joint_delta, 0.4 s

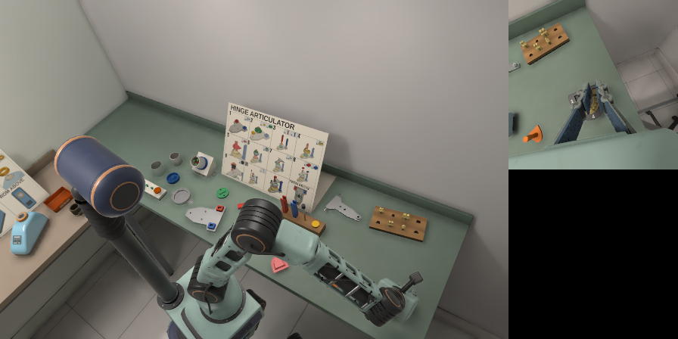R joints 55 27 -7 110 60 43 -111, 421 -388 89, 60 4 -80, 7 -100 0, 12. Torso joints 286. Base. Camera -72 -551 1191, 36 58 -73, 72 -67 -18

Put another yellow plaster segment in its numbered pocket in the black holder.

R505507504503509495486495 B500500500
